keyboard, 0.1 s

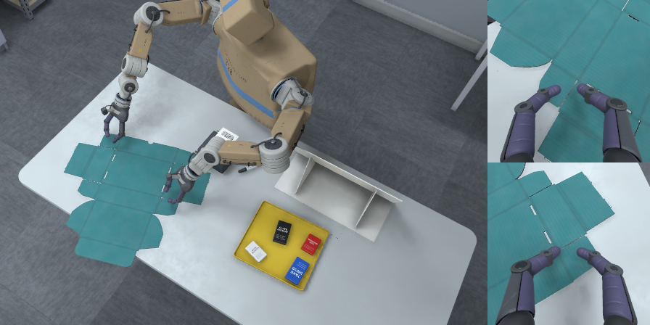R -435 1550 1055, -35 82 -46, -70 10 70, 25, tips 0 -21 146, 0 20 146. L -191 1551 808, -56 82 -13, -37 -10 93, 25, tips 0 21 146, 0 -20 146. Base. Camera 1602, 5 85 52, 100 -5 0

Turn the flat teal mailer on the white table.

R> a1 f10 s1 L> a1 f9 s1
